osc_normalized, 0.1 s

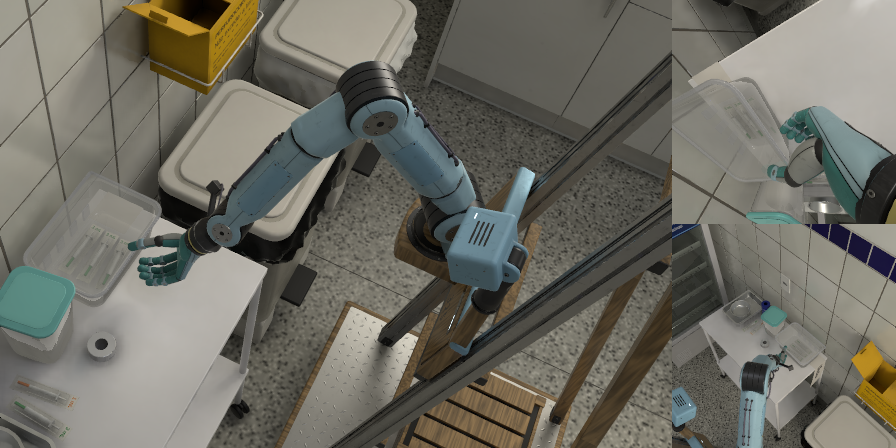R 749 285 971, 87 44 -25, -22 -12 -97, 53, tips 15 13 124, 21 82 125, 4 81 125, -13 81 121, -28 84 110. Camera 258 1007 2449, 10 -55 -83, -90 -40 16

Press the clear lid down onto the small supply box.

[-0.051, -0.004, 0.029, -0.015, 0.025, 0.000, -0.30, 0.000, 0.000, 0.000, 0.000, 0.000, 0.000, 0.000, 0.000, 0.000, 0.000, 0.000, 0.000, 0.000, 0.000, 0.000]
